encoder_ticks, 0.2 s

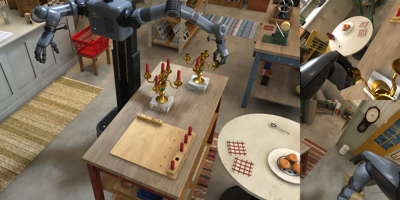R joints 79 45 -47 90 -123 91 -127, 606 -25 424, 0 0 -100, 100 0 0, 96, tips 17 -13 122, 29 106 123, 6 107 125, -18 107 121. L joints -18 119 -115 84 71 52 95, -107 759 242, -8 -31 -95, -29 -90 32, 21, tips 17 -28 123, 25 -66 124, 6 -65 124, -13 -40 63. Torso joints 794. Base. Camera 1508 1141 1205, -68 -38 -63, -49 87 0
2948,2557,1509,3067,651,3087,601,96,17,-13,122,29,106,123,6,107,125,-18,107,121,1839,3407,744,3007,2859,2643,3126,21,17,-28,123,25,-66,124,6,-65,124,-13,-40,63,794,0,0,2048

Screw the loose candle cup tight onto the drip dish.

2948,2557,1509,3067,650,3087,602,96,17,-13,122,29,106,124,6,107,125,-18,107,121,1831,3347,710,2916,2860,2799,2876,6,18,-41,120,24,-59,122,6,-58,122,-13,-40,60,794,0,0,2048
